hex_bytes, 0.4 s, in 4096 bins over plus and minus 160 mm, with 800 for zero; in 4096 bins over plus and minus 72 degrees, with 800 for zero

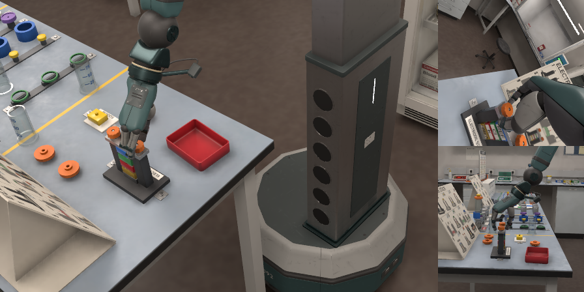R -250 843 898, -22 97 7, -35 -1 -94, 20, tips 15 23 124, 15 71 126, 6 43 74. Base. Camera 1826, -7 69 72, 99 10 0

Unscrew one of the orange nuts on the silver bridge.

7E67F0803803A5CB6BD928088378008027B5800800800800800800800
